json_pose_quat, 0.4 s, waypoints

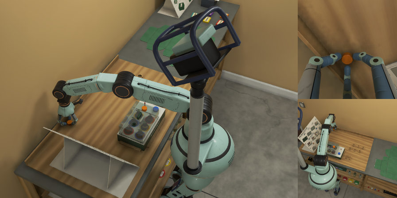R 666 187 893, 1 0 -100, -51 86 0, 34, tips 0 -26 146, 21 12 146, -22 12 146. Base. Camera -232 1050 2313, 29 -63 -72, -90 -44 2
{"arm": {"position": [0.666, 0.187, 0.893], "rotation": [0.003, -0.265, 0.964, 0.000], "gripper": 0.034, "thumb": [0.000, -0.026, 0.146], "index": [0.021, 0.012, 0.146], "middle": [-0.022, 0.012, 0.146]}, "base": [0.000, 0.000, 0.000]}

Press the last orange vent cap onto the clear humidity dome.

{"arm": {"position": [0.666, 0.187, 0.889], "rotation": [0.004, -0.265, 0.964, 0.000], "gripper": 0.030, "thumb": [0.000, -0.021, 0.147], "index": [0.017, 0.010, 0.147], "middle": [-0.019, 0.011, 0.147]}}
